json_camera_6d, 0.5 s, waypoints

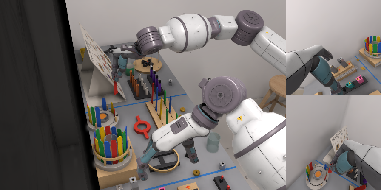R -113 -79 1324, -30 84 46, -46 -55 70, 0, tips 21 48 153, 26 64 155, 9 56 78. L 68 182 823, 1 79 61, 96 -17 21, 119, tips 22 14 152, 30 -130 154, 6 -130 154. Base. Camera 975, -1 -79 -61
{"right": {"position": [-0.113, -0.079, 1.324], "rotation": [-0.834, -0.002, -0.551, -0.460, -0.549, 0.698], "gripper": 0.000, "thumb": [0.021, 0.048, 0.153], "index": [0.026, 0.064, 0.155], "middle": [0.009, 0.056, 0.078]}, "left": {"position": [0.068, 0.182, 0.823], "rotation": [-0.274, -0.583, 0.765, 0.962, -0.170, 0.215], "gripper": 0.119, "thumb": [0.022, 0.014, 0.152], "index": [0.030, -0.130, 0.154], "middle": [0.006, -0.130, 0.154]}, "base": [0.000, 0.000, 0.000]}

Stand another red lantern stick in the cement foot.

{"right": {"position": [-0.189, -0.082, 1.358], "rotation": [-0.934, -0.201, -0.296, -0.108, -0.630, 0.769], "gripper": 0.000, "thumb": [0.024, 0.062, 0.149], "index": [0.028, 0.051, 0.151], "middle": [0.009, 0.055, 0.079]}, "left": {"position": [0.068, 0.182, 0.823], "rotation": [-0.274, -0.583, 0.765, 0.962, -0.171, 0.214], "gripper": 0.119, "thumb": [0.022, 0.014, 0.152], "index": [0.030, -0.130, 0.154], "middle": [0.006, -0.130, 0.154]}, "base": [0.000, 0.000, 0.000]}
